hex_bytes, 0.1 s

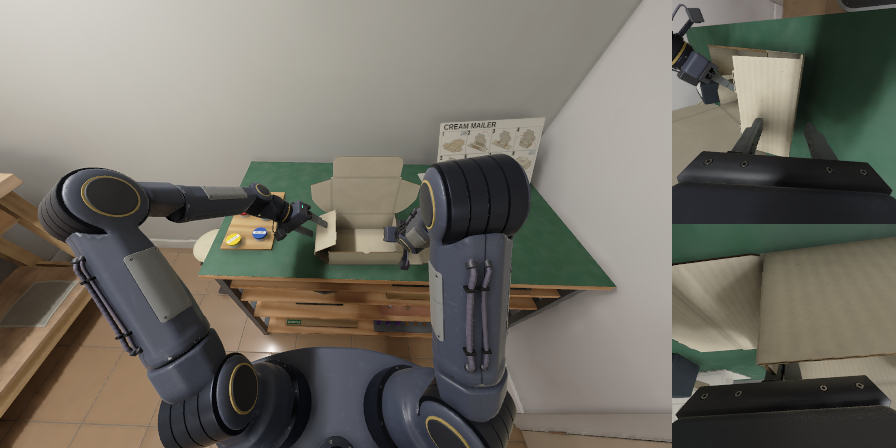R 207 620 485, 1 76 65, -100 0 2, 2. L -63 577 470, 69 71 13, -72 69 1, 60. Base. Camera 656, 0 76 65, 100 0 0

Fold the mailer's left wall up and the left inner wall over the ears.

800800800800800800FFF81178D85E727807818742800800800
